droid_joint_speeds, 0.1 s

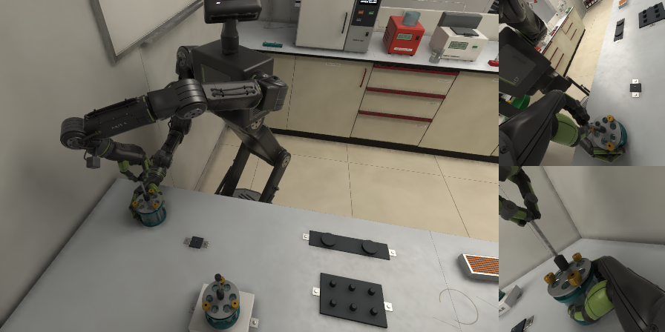R joints 13 8 -40 94 -4 -23 90, 515 85 37, 30 88 -36, 95 -28 12, 72, tips 15 10 124, 21 104 125, 4 90 126, -12 93 122, -27 93 108. L joints 108 -7 -142 35 152 -114 -169, 515 84 204, 1 -1 -100, 95 -31 1, 5, tips 15 -36 124, 24 -56 125, 6 -57 125, -10 -43 56, -22 -42 51. Torso joints 451. Base. Camera 726 740 824, -54 -49 -69, -68 73 1

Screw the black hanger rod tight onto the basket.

[0.00, 0.00, 0.00, 0.00, 0.00, 0.00, 0.00, 0.40, 0.000, 0.000, 0.000, 0.000, 0.000, 0.000, 0.000, 0.000, 0.000, 0.000, 0.000, 0.000, 0.000, 0.000, 0.000, 0.00, 0.00, 0.00, 0.00, 0.00, 0.00, 0.00, 1.00, 0.000, 0.000, 0.000, 0.000, 0.000, 0.000, 0.000, 0.000, 0.000, 0.000, 0.000, 0.000, 0.000, 0.000, 0.000, 0.000, 0.000, 0.000, 0.00]
